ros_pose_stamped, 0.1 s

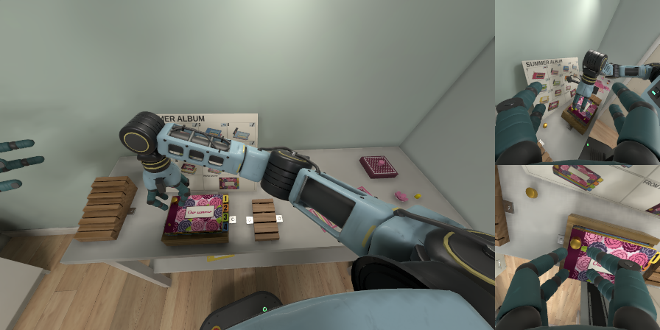R 446 86 117, -10 6 -99, -5 -100 -5, 27, tips 18 -22 131, 19 22 131, -19 21 131, -19 -21 131. L 475 295 324, 20 -97 -17, -91 -24 33, 99, tips 19 57 131, 19 -58 131, -19 -58 131, -19 58 131. Base. Head -20 49. Camera 127 -23 566, 62 -23 -75, -34 -94 0
right_pose: {position: {x: 0.4463, y: 0.0860, z: 0.1174}, orientation: {x: -0.998, y: 0.023, z: 0.050, w: 0.028}}
right_gripper: {position: 0.0270}
right_thumb: {thumb_x: 0.0182, thumb_y: -0.0215, thumb_z: 0.1309}
right_index: {index_x: 0.0186, index_y: 0.0217, index_z: 0.1312}
right_middle: {middle_x: -0.0186, middle_y: 0.0212, middle_z: 0.1310}
right_ring: {ring_x: -0.0186, ring_y: -0.0212, ring_z: 0.1315}
left_pose: {position: {x: 0.4750, y: 0.2951, z: 0.3238}, orientation: {x: 0.666, y: -0.377, z: 0.423, w: 0.486}}
left_gripper: {position: 0.0992}
left_thumb: {thumb_x: 0.0186, thumb_y: 0.0572, thumb_z: 0.1314}
left_index: {index_x: 0.0186, index_y: -0.0582, index_z: 0.1314}
left_middle: {middle_x: -0.0186, middle_y: -0.0582, middle_z: 0.1314}
left_ring: {ring_x: -0.0186, ring_y: 0.0582, ring_z: 0.1314}
base: {forward: 0.0000, left: 0.0000, turn_left: 0.000}
head: {pan: -0.350, tilt: 0.850}

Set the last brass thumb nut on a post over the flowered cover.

right_pose: {position: {x: 0.4414, y: 0.0713, z: 0.1320}, orientation: {x: -0.991, y: -0.067, z: 0.052, w: 0.107}}
right_gripper: {position: 0.0178}
right_thumb: {thumb_x: 0.0182, thumb_y: -0.0165, thumb_z: 0.1309}
right_index: {index_x: 0.0186, index_y: 0.0167, index_z: 0.1312}
right_middle: {middle_x: -0.0186, middle_y: 0.0162, middle_z: 0.1310}
right_ring: {ring_x: -0.0186, ring_y: -0.0152, ring_z: 0.1315}
left_pose: {position: {x: 0.4786, y: 0.2781, z: 0.2946}, orientation: {x: 0.714, y: -0.342, z: 0.345, w: 0.504}}
left_gripper: {position: 0.0806}
left_thumb: {thumb_x: 0.0186, thumb_y: 0.0465, thumb_z: 0.1314}
left_index: {index_x: 0.0186, index_y: -0.0474, index_z: 0.1314}
left_middle: {middle_x: -0.0186, middle_y: -0.0474, middle_z: 0.1314}
left_ring: {ring_x: -0.0186, ring_y: 0.0475, ring_z: 0.1314}
base: {forward: 0.0001, left: 0.0000, turn_left: 0.000}
